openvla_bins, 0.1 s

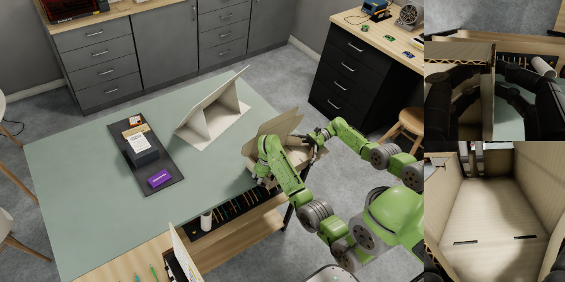R 398 55 1540, -86 50 -15, -48 -66 58, 126, tips 18 -92 134, 18 90 136, -18 87 138, -18 -88 137. L 226 180 1442, 2 66 75, -83 42 -35, 4, tips 18 6 143, 18 -14 144, -18 -14 144, -18 6 143. Base. Camera 2075, 1 -67 -75

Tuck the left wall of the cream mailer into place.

128 128 128 128 128 128 255 128 128 128 128 128 128 128 128 128 128 128 128 128 128 128 131 132 124 0 128 128 128 128 129 127 128 129 127 128 127 127 128 128 128
